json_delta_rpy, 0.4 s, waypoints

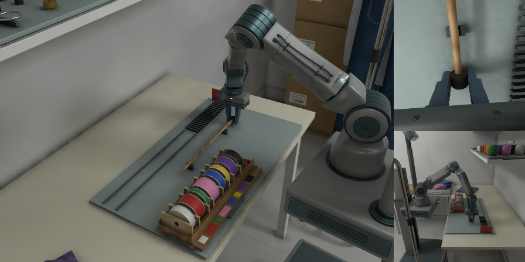R 555 -116 40, 0 0 -100, 100 10 0, 24. Base. Camera -146 1001 897, 51 -65 -57, -79 -61 -2

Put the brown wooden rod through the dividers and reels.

{"arm": {"position": {"x": -12.9, "y": -47.1, "z": 39.8}, "rotation": {"roll": 0.0, "pitch": 0.0, "yaw": 0.1}, "grip": 0.00}}
